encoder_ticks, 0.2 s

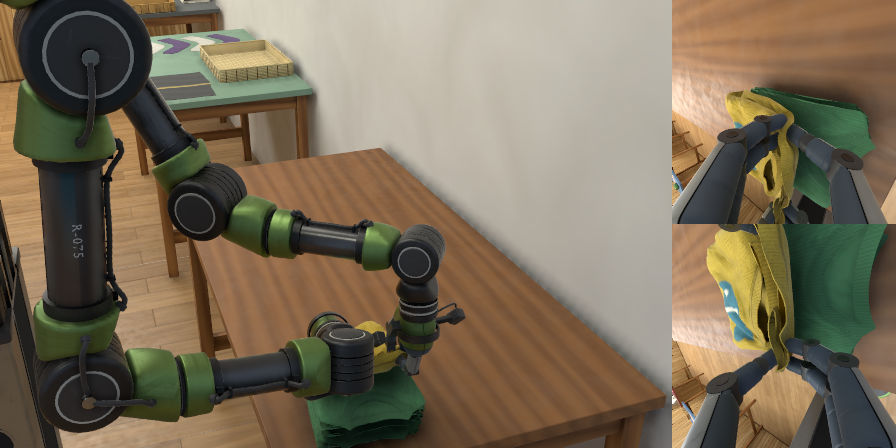R joints -5 -15 97 75 -77 83, 377 -13 118, 8 55 -83, -6 -83 -56, 3, tips 0 -11 146, 12 10 146, -12 7 146. L joints -35 23 65 6 -86 121, 510 -12 115, 1 55 -83, -6 -83 -55, 0, tips 0 10 144, 12 -5 147, -12 -5 147. Torso joints 780. Base. Camera 89 -1004 876, 27 86 -43, 95 -31 -3
1986,1880,3149,2903,1171,2995,3,0,-11,146,12,10,146,-12,7,146,1653,2309,2787,2116,1075,3428,0,0,10,144,12,-5,147,-12,-5,147,780,0,0,2048

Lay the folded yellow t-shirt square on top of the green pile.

2020,1886,3115,2922,1142,2960,0,0,5,138,12,-2,142,-12,-4,142,1637,2334,2727,2103,1099,3445,0,0,-4,138,12,9,140,-12,7,141,780,0,0,2048
